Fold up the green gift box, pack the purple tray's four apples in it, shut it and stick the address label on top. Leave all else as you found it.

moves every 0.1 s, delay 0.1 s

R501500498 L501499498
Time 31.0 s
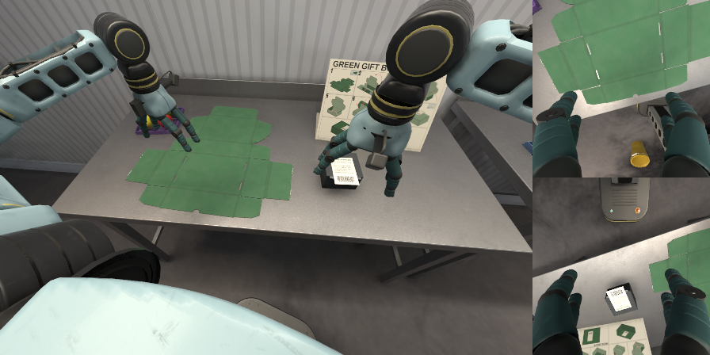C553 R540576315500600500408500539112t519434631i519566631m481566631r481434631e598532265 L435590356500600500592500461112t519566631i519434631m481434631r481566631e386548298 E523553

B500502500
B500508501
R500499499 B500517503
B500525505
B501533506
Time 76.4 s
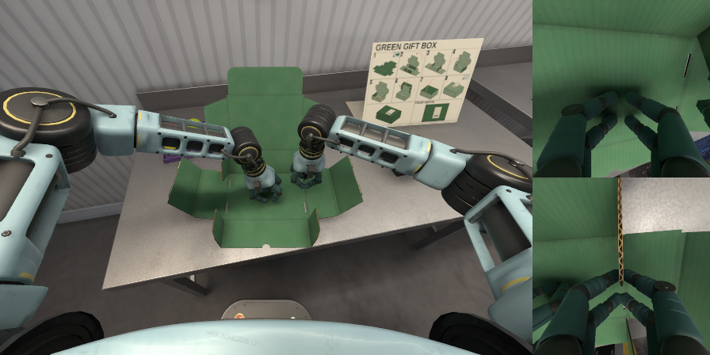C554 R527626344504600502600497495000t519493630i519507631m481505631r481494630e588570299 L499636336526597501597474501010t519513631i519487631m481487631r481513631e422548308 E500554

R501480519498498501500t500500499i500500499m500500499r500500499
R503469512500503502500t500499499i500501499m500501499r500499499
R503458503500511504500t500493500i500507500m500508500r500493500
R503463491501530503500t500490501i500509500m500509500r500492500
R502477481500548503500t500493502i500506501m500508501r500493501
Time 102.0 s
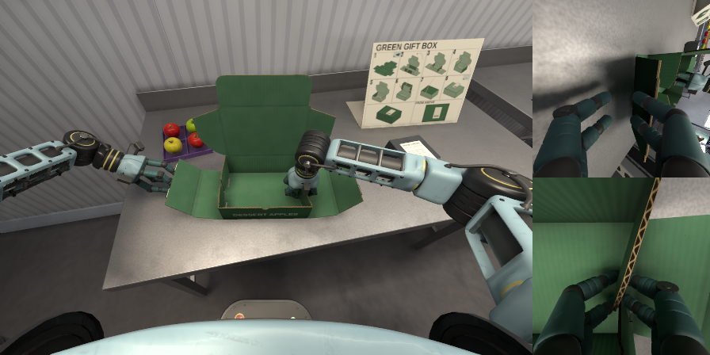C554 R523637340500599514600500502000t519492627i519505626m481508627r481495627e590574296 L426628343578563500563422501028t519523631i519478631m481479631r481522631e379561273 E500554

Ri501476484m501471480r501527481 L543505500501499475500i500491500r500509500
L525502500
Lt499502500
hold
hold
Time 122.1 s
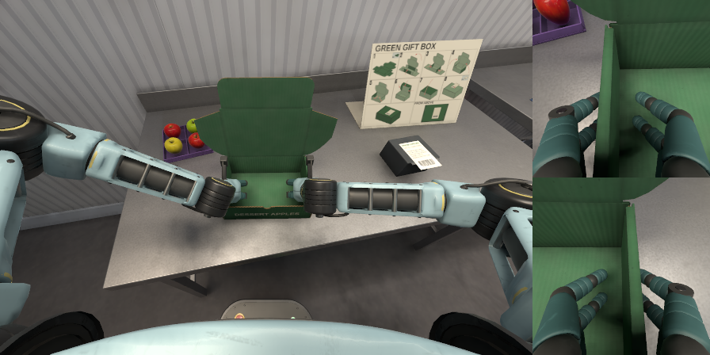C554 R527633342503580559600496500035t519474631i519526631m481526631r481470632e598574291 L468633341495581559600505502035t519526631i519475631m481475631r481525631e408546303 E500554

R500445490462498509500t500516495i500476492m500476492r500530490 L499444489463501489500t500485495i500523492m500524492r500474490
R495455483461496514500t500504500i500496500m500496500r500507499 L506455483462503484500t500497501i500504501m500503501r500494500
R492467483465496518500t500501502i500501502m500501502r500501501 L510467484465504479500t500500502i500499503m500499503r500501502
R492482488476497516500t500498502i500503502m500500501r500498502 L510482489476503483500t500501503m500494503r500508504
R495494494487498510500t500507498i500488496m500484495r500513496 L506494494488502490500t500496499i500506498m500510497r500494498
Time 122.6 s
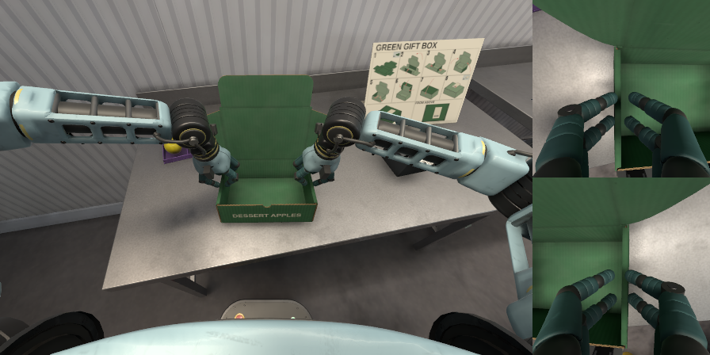C554 R527612336485599507599515502016t519483631i519515630m481520631r481484630e600563292 L469613335515599507599485501017t519518631i519485630m481480632r481515630e397536294 E500554

R497504497t500516492i500475487m500469485r500525487 L503504497496500496500t500487494i500521490m500527488r500479490
R498508498t500522488i500468479m500458475r500532479 L502508497499500498500t500480489i500534479m500541477r500467480
R497507498t500515491i500478485r500522485 L503508498t500482490i500534478m500541475r500472481
Rt500507496i500488493m500467484r500502500 Lt500492496i500529482m500535479r500484490
Rt500501500i500497499m500477491r500486511 Lt500500501i500523487m500529484r500489494
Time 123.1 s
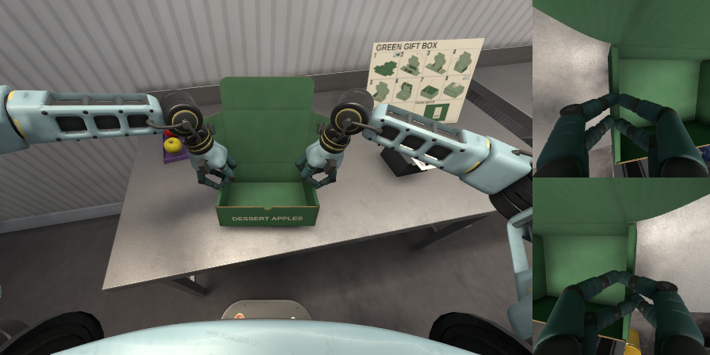C554 R527614335480598500598520502000t519492627i519502624m481519630r481512615e601564291 L468614334519598501598481502000t519501623i519490628m481484630r481499623e396538294 E500554

Rt500494502i500506503m500487496r500479513 L506502499t500507504i500514494m500521491r500497499
Rt500490503i500514505m500495499r500476511 Lt500512505i500504499m500511496r500505503
Rr500483507 Lt500515505i500495502m500502499r500513505
Rt500498501i500504501m500485496r500495502 Lt500509503i500498501m500504498r500510504
Rt500511496i500485493m500468488r500515493 Lt500503501m500506497r500506502
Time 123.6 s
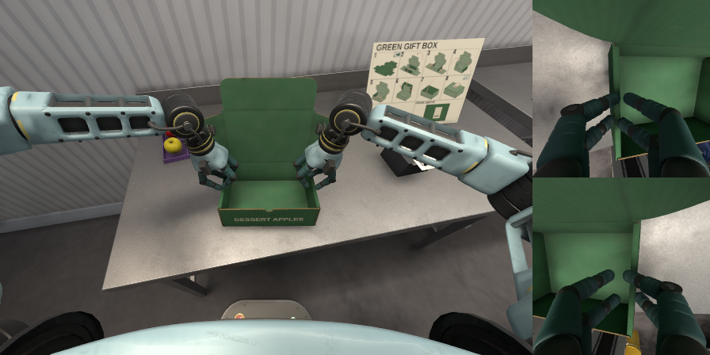C554 R527614335480598500598520502013t519483629i519512629m481527632r481489629e600564291 L469614334520598501598480501006t519513628i519490628m481483631r481504626e397538294 E500554

Rt500521490i500472483m500455477r500529482 Li500502500
Rt500520489i500472481m500455473r500528480 Lm500510497
Rt500515493i500480487m500463478r500518489 Lt500499500i500506498r500499500
Rt500509497i500489494m500471486r500510495 Lt500498500i500504498m500514496r500498499
Rt500502500i500497499m500480492r500503500 Lt500498500i500504499m500516496r500497499
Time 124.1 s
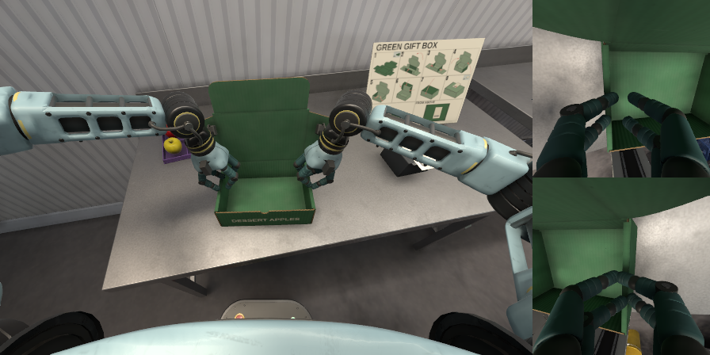C554 R526614334480598500598520502000t519491626i519501624m481515630r481500624e600564291 L469614334520598500598480501010t519516629i519489629m481477632r481510628e397538294 E500554

Rt500496502i500506503m500490496r500494503 Lt500497499i500504498m500518494r500496498
Rt500492503i500512505m500496499r500488505 Lt500497499i500504498m500519494r500496498
Lt500497499i500504498m500520493r500496498
Rt500501500i500502501m500486495r500500501 Lt500497499i500504498m500520493r500496498
Rt500511495i500488494m500472487r500514493 Li500504498m500518493r500496498
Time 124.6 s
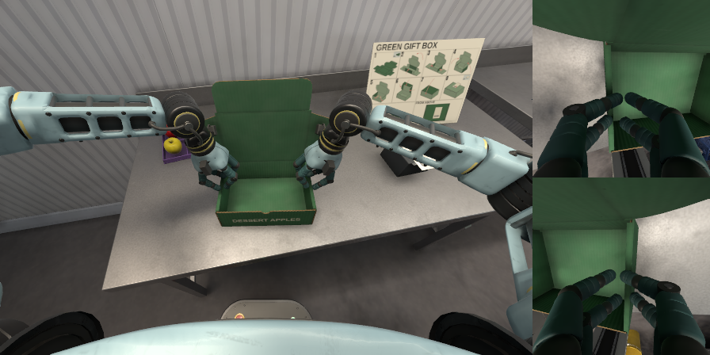C554 R526614334480598500598520502007t519484630i519508627m481521633r481492628e600564291 L469614334520598500598480501001t519512628i519495626m481481631r481505626e397538294 E500554

Rt500519491i500477486m500460478r500525485 Lt500497499i500504499m500519493r500496499
Ri500480488m500463479r500520487 Li500505498m500520492r500496499
Rt500506497i500490495m500473487r500506496 Lt500499499i500502499m500520492r500499500
R497500499t499500500i500499500m500482493r500498501 L505500500t500505502i500493503m500510497r500509504
R497502501500501501500t500493503i500509504m500492498r500489505 L509502502t500507502i500489504m500506498r500513505
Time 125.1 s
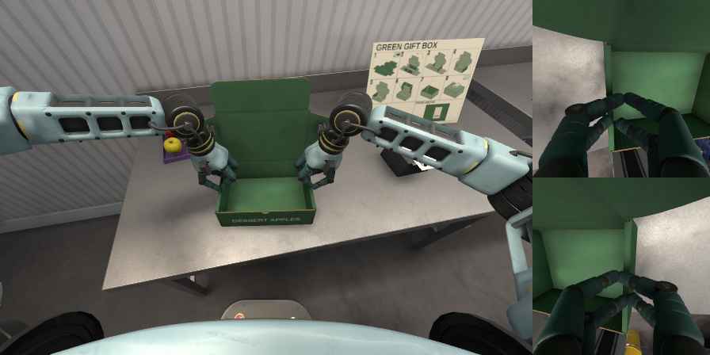C554 R527614335480598500598520502000t519492627i519502625m481516631r481501624e600564291 L469614334520598500598480501000t519510628i519497626m481480631r481500624e397538294 E500554

R497504502t500492503i500511504m500495498r500487505 L511504504500500499500t500505502i500493503m500510498r500509504
R498508501t500495502i500509504m500493498r500491504 L508507503t500494497i500508496m500525491r500493496
R498510500t500505498i500498499m500480493r500505498 L505510501t500486494i500520490m500534485r500481490
R498512499t500514494i500484492m500466485r500518491 L503513500i500519489m500534484r500482489
R497510500500501501500t500521489i500473482m500454474r500527482 L504514499t500493497i500511494m500529487r500490495
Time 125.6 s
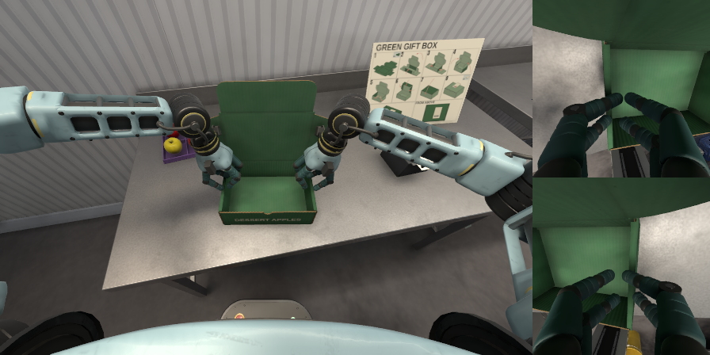C554 R527617335480598500598520501007t519485629i519508628m481525633r481492628e600565291 L471616335519598500598481500000t519510627i519497625m481480630r481501625e399539296 E500554

R496509500t500514492i500481487m500457476r500519487 L506513499t500499500i500501499m500518494r500506504
Rt500508496i500488493m500465483r500503499 Lt500507502i500491503m500507500r500517509
Rt500502500i500498499m500476491r500488508 Lt500509503i500488505m500503502r500519509
Rt500495502i500507503m500486496r500481511 Lt500506502i500492503m500507501r500511505
Rt500492503i500513505m500492499r500479510 Lt500492497i500511495m500522494r500490495
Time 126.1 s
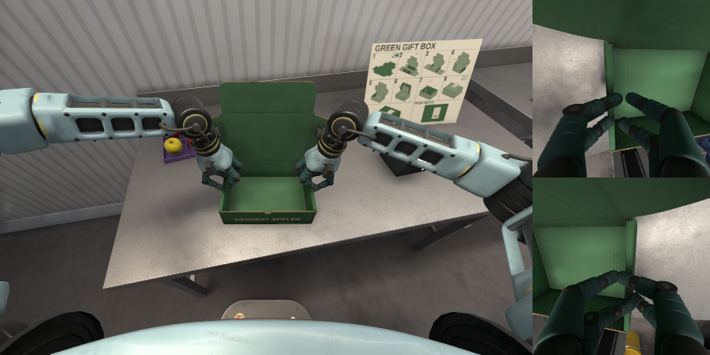C554 R527619337481598500598519502000t519491627i519501624m481519631r481509620e600566292 L470617336518598500598482500007t519515629i519492628m481481628r481506627e399540298 E500554

Lt500480491i500525484m500536484r500473483
Rt500497501i500510505r500489505 Lt500481490i500526483m500537482r500474482
R499504500r500495502 L505507500t500510504i500483506m500499505r500520508
R504501499t500499501i500510505m500488498r500496502 L505501500i500482507m500496506
R506496499t500498501i500513505m500490498r500494501 L503495500m500496506
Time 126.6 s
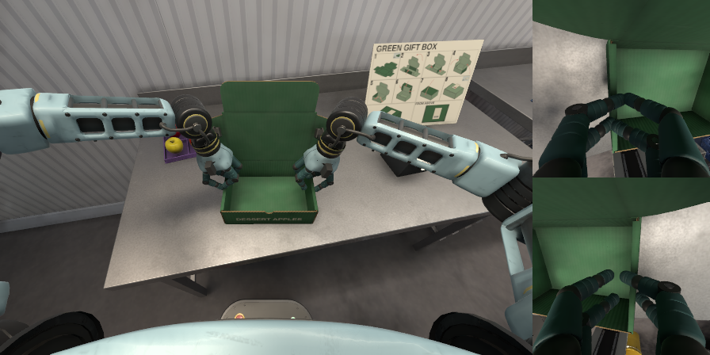C554 R527618336481598500598519501006t519483630i519506626m481527632r481489629e601566292 L471617336518598499598482500000t519510627i519498625m481485627r481496622e401540298 E500554

R506491499t500498501m500493499r500494501 L501491500i500488503m500497505r500511503
R501487497i500517506m500492499 L500490497501500498500i500490503
R493486491500502501500i500517505m500493498 L503492492i500493502m500500502
R489489488i500514504m500494498 L505495490501501499500i500499501m500502499
R492493491t500501500i500503501m500499499 L504497492t500499500i500502500m500502498
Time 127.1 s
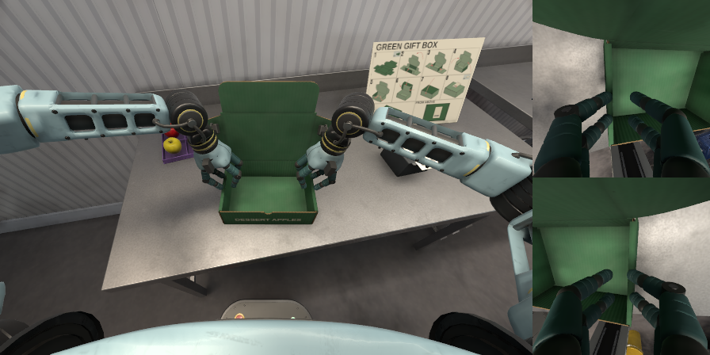C554 R527614334479598500598521500023t519481631i519520631m481518631r481483631e601564290 L471614334520598500598480500024t519519631i519479631m481480634r481518631e398538294 E500554

Ri500497500m500501500 L502499496
Ri500495499
Lm500500499
hold
hold
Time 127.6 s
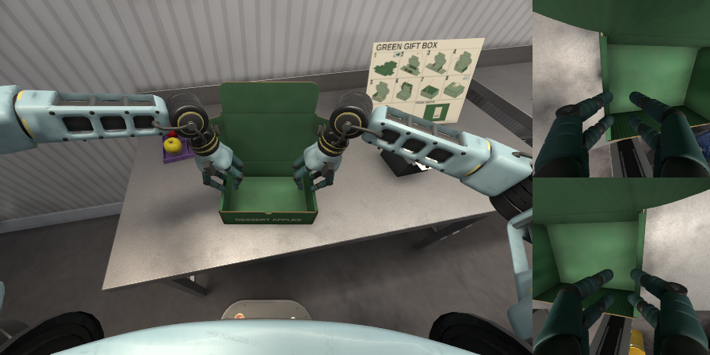C554 R525613332479598500598521500020t519482631i519519631m481518631r481482631e601564290 L472613333521598500598479499021t519518631i519481631m481482631r481518631e398538295 E500554

hold
L500499498
hold
L500499498
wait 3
R501504500 L501504500
R501508500 L502508500
R501511500 L502510500
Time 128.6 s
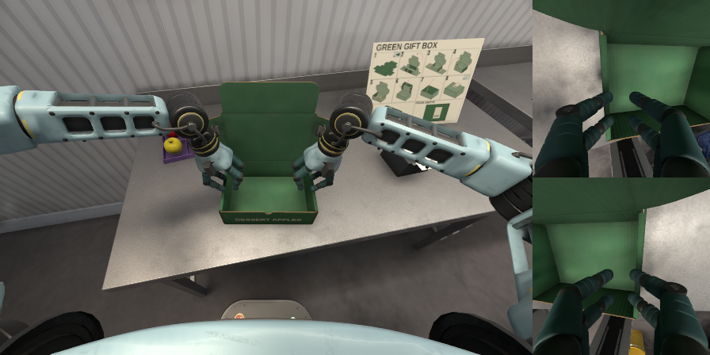C554 R525614333479598500598521500020t519482631i519519631m481518631r481482631e601565290 L472614333521598500598479499021t519518631i519481631m481482631r481518631e398539295 E500554

R500513500 L501511500
R500514499 L500512500500500500500
R501517499m500502501 L500514500e503504503
R501516500499500500500i500504502m500504502 L501514500e502503502
Ri500508503m500508503 Li500496502m500496503
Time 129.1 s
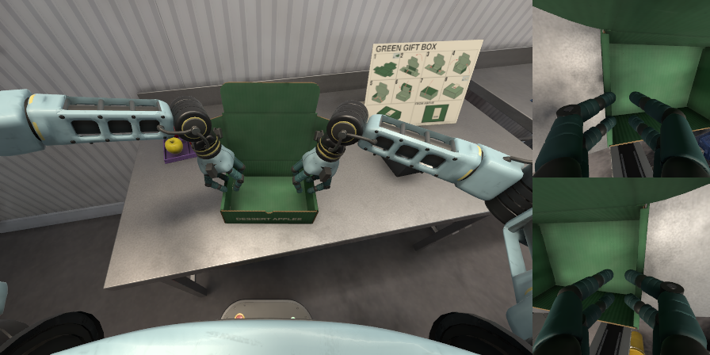C554 R526618334479598501598521500013t519482631i519511628m481511628r481482631e601566292 L473616334520598501598480499016t519518631i519486629m481486629r481518631e400540297 E500554

Ri500511504m500511504 L504512500i500493503m500494504
Ri500513504m500513505 Li500492504m500492505
Ri500514505m500515505 Li500491504m500491505
R504506501i500516505m500516505 L504510500i500490505m500490505
R503499501i500517505m500518505 L502504500i500489505m500489506
R502491501i500519505m500519505 L501497500i500488505m500488506
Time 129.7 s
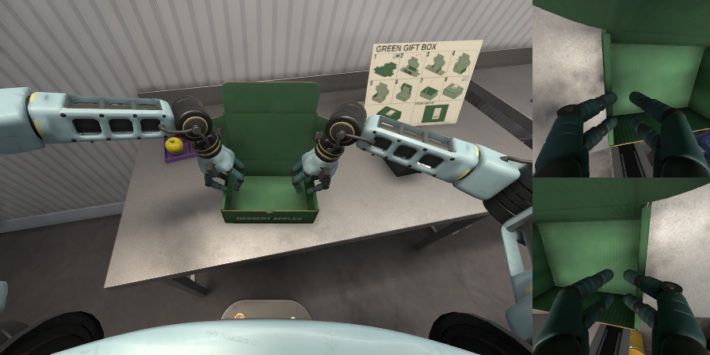C554 R526618334480598501598520500012t519482631i519511629m481511628r481482631e601567292 L473616335520598500598480499015t519518631i519487629m481487628r481518631e400539298 E500554

R505484501i500518504m500519505 L500492500i500487505m500487505
R509481500i500516503m500516503 L498488499i500487504m500486504
R517487498500500501500i500507501m500507501 L497486498i500495501m500493501
R524495497500500502500i500495499m500497499 L496486497i500504498m500503498
R525504497i500490498m500491498 L497491498i500506497m500506497
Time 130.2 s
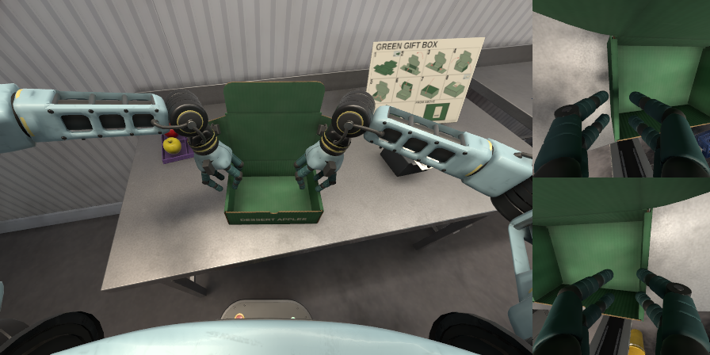C554 R527613333479598500598521499030t519482631i519529634m481529634r481482631e602564289 L472612333521598500598479499027t519518631i519475634m481475634r481518631e398537294 E500554

R519509499i500491498m500490498 Li500505498m500506498
R510508499i500494498 Li500503499
Ri500497499
hold
hold
